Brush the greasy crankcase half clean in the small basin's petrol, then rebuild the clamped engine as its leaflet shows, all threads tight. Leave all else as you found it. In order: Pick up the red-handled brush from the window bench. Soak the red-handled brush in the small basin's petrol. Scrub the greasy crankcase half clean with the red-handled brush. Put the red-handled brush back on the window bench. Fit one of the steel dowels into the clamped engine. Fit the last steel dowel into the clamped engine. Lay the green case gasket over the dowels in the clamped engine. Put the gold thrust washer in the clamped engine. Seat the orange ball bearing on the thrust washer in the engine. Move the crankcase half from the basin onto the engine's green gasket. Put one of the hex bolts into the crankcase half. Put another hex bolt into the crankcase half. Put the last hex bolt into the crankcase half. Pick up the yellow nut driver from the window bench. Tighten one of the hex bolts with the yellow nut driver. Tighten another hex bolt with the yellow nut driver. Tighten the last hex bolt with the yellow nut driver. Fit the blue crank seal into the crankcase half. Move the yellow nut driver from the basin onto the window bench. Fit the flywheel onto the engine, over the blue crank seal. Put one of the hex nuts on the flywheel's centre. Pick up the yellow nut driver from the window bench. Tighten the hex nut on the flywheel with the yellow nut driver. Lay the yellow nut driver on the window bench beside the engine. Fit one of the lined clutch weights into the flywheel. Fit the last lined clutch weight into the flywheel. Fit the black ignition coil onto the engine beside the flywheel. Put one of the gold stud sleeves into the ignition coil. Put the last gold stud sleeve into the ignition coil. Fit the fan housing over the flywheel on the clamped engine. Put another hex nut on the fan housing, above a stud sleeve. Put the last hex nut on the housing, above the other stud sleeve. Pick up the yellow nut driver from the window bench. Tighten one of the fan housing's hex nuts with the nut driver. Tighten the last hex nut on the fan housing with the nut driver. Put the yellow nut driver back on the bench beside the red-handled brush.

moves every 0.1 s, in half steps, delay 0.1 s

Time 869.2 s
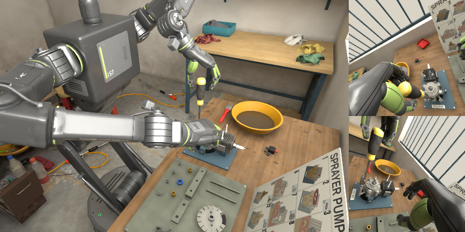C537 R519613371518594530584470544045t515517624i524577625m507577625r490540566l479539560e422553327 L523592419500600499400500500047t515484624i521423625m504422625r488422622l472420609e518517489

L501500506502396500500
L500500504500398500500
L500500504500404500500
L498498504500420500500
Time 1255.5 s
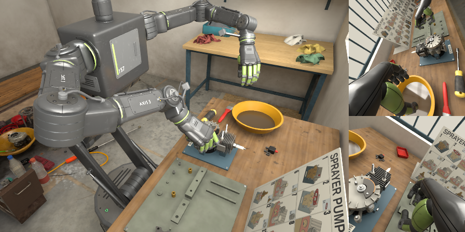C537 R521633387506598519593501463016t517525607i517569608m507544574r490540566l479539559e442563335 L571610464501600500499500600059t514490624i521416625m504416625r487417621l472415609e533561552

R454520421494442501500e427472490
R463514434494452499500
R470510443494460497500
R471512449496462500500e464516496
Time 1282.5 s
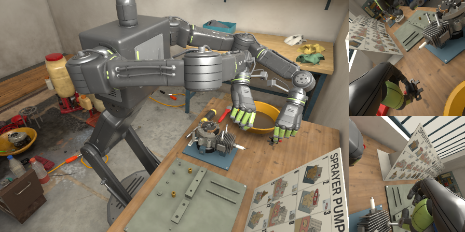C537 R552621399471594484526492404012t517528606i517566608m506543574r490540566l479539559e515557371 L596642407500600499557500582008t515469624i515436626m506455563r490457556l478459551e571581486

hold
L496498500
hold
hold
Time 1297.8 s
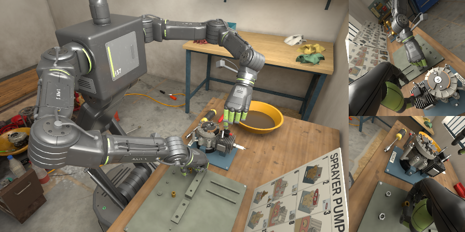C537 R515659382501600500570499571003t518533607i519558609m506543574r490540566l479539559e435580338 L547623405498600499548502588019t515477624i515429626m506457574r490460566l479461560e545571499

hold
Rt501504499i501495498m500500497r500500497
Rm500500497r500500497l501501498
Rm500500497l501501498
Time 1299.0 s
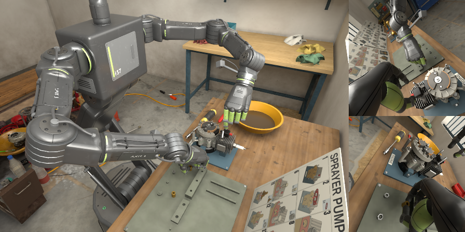C537 R515655382501600500570499571002t518534606i519557608m507544564r490541557l478541552e434578337 L547623405497600499548502588019t515477624i515429626m506457574r490460566l479461560e545571499

Rm500501499r500502499
hold
hold
R503470506500512500500 L511492531500492500500
R511442511500524500500e504454498 L524486563500484498500
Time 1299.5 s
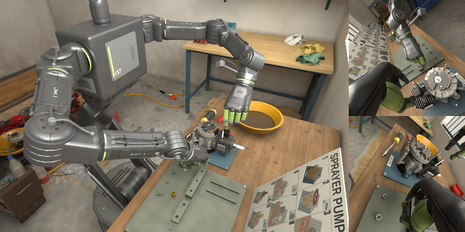C537 R515653382501600500570499571002t518534606i519557608m507545563r490543555l478542551e434577337 L547623405497600499548502588019t515477624i515429626m506457574r490460566l479461560e545571499

R524430523498532500500 L533480586500480498500
R537430534498536500500 L536478598500476498500
R546436541500536498500 L540478603500476500500
R552446544500536498500 L540478601502476500500e483484591
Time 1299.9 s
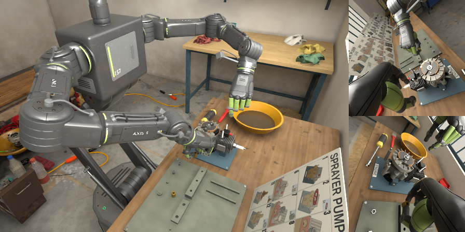C537 R520640387501600500584499554002t518534606i519557608m507545563r490543555l478542551e437566338 L554619422499600499534501594019t515477624i515429626m506457574r490460566l479461560e545569517

R558452546500538500500 L538478598502476498500
R559456548500538500500 L538478596502476498500
R559458550498536498500 L538478598502476500500
R559460550498536498500e569476549 L536478596502476500500
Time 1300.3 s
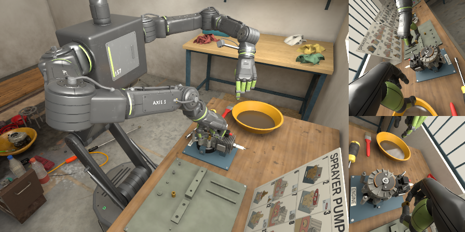C537 R532629397500600501596499529002t518534606i519557608m507545563r490543555l478542551e450560344 L564615444500600499516501599019t515477624i515429626m506457574r490460566l479461560e540567537

R559462550500538498500e572480558 L532480582502480498500
R557470550500536498500e566484559 L524484563502484498500
R544494539500528498500 L511490531
R528516523500520498500
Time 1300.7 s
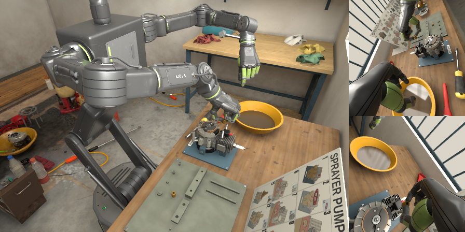C537 R546622409501600501600499502002t518534606i519557608m507545563r490543555l478542551e465555356 L572611463501600500500500600019t515477624i515429626m506457574r490460566l479461560e534566550

R511516509500512498500 L496496498
hold
R496498500 L496498500500498500500
hold
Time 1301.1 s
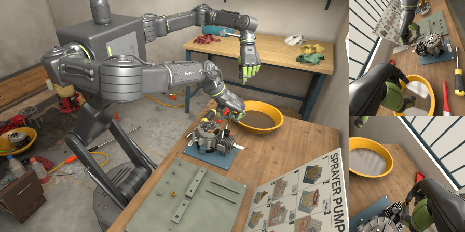C537 R550624412501600501600499492002t518534606i519557608m507545563r490543555l478542551e470557361 L572611464501600501500499600019t515477624i515429626m506457574r490460566l479461560e533566551

hold
hold
hold
R496498496 L496496496
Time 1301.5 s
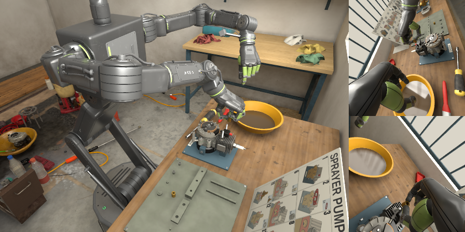C537 R550624412501600501600499492002t518534606i519557608m507545563r490543555l478542551e470557361 L572611464501600500499500600019t515477624i515429626m506457574r490460566l479461560e533567551

R494498495 L494496495
hold
R496498498
hold
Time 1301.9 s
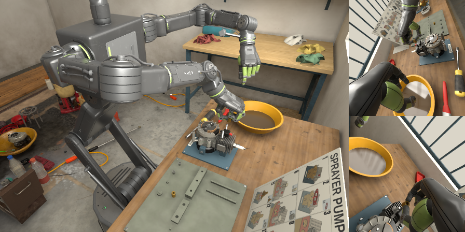C537 R550624412501600501600499493002t518534606i519557608m507545563r490543555l478542551e470557361 L572611464501600500499500600019t515477624i515429626m506457574r490460566l479461560e533566551

hold
R492508501506500499500
R488518503511500495500
R490512503
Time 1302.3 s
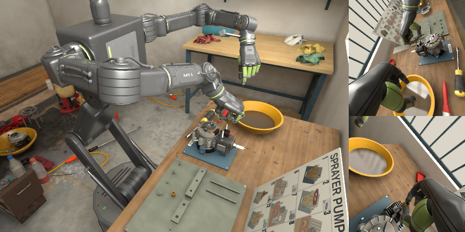C537 R549626412502600504600498492002t518534606i519557608m507545563r490543555l478542551e469558360 L572611464501600500499500600019t515477624i515429626m506457574r490460566l479461560e533566551

hold
hold
hold
hold
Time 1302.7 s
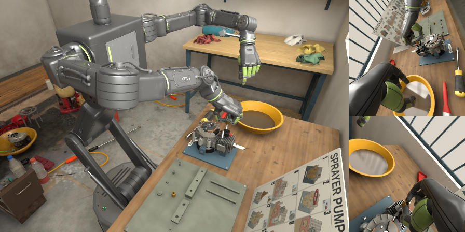C537 R548627412503600505600497492002t518534606i519557608m507545563r490543555l478542551e469560359 L572611464501600500499500600019t515477624i515429626m506457574r490460566l479461560e533566551

R498500498
hold
R496500500
hold
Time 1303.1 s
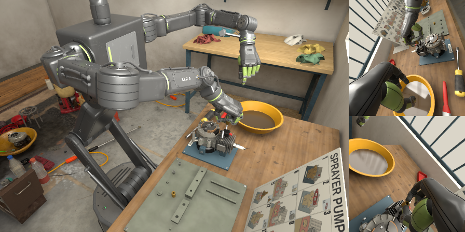C537 R549627412503600505600497492002t518534606i519557608m507545563r490543555l478542551e469560359 L572611464501600500499500600019t515477624i515429626m506457574r490460566l479461560e533566551

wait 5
R498500498
Rt499503499
R498502500
hold
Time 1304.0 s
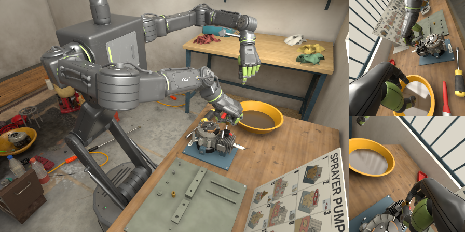C537 R549628412503600505600497492002t518534606i519557608m507545563r490543555l478542551e469560359 L572611464501600500499500600019t515477624i515429626m506457574r490460566l479461560e533566551

R496500502
R494498499
R496500498
hold
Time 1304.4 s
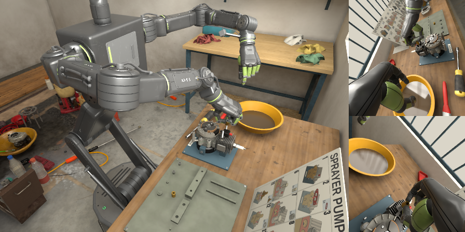C537 R548628412503600505600497492002t517534606i519557608m507545563r490543555l478542551e469560359 L572611464501600500499500600019t515477624i515429626m506457574r490460566l479461560e533566551

R498500500
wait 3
R496498500
R496500500
R498512500
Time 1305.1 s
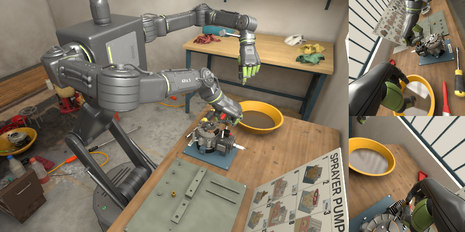C537 R549629412503600505600497492002t517534606i519557608m507545563r490543555l478542551e469561359 L572611464501600500499500600019t515477624i515429626m506457574r490460566l479461560e533566551

R498522500
R498524500e504512502
R496520500e506510505
R496510500e506506505
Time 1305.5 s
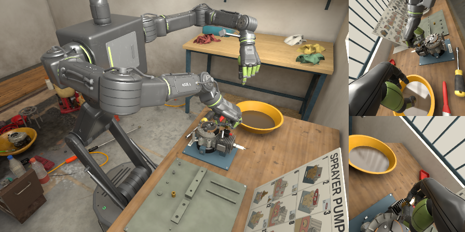C537 R549633413503600505600497492002t517534606i519557608m507545563r490543555l478542551e469563359 L572611464501600500499500600019t515477624i515429626m506457574r490460566l479461560e533566551

hold
hold
hold
Rt501502499i501496498
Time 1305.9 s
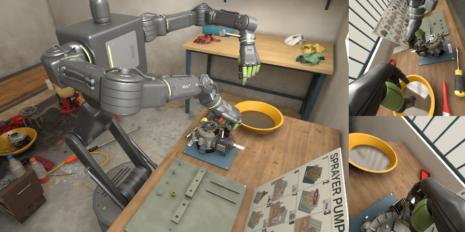C537 R549635413503600505600497492002t517534606i519557608m507545563r490543555l478542551e470564359 L572611464501600500499500600019t515477624i515429626m506457574r490460566l479461560e533566551

Rt500501500i500499500
Rt500499500i500501500
Rt500497500i500503500
Rt500495500i500505499
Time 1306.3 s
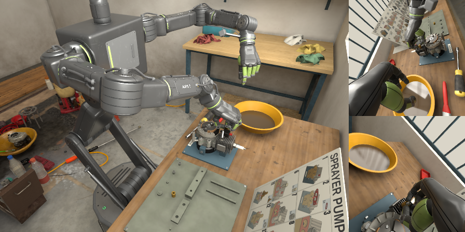C537 R549635413503600505600497492003t517533606i518558608m507545563r490543555l478542551e470564359 L572611464501600500499500600019t515477624i515429626m506457574r490460566l479461560e533566551

Rt500495500i499506499m500499505r500498504l500500503
Rt500498500i499504500m500498507l500499503
Rm500498507r500498507l501498506
Rt500501500m500500506r500500504l500499503
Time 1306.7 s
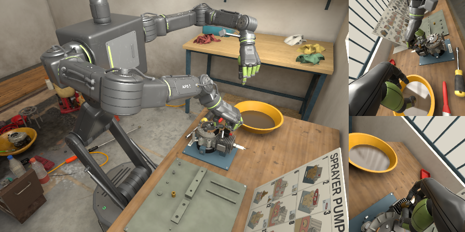C537 R549635413503600505600497492011t517528606i518564608m507544567r490541559l478541553e470564359 L572611464501600500499500600019t515477624i515429626m506457574r490460566l479461560e533566551

Rm500500504r500500502l500500503
Rm500500503r500500502l500500502
hold
Rr500500502
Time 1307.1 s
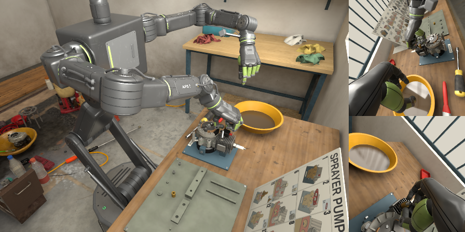C537 R549635413503600505600497492010t517529606i518565608m507543574r490541564l478540558e470564359 L572611464501600500499500600019t515477624i515429626m506457574r490460566l479461560e533566551

R498496498r500500502l501500501
R498486498
R498472500l500499501
R496468500
R496472498
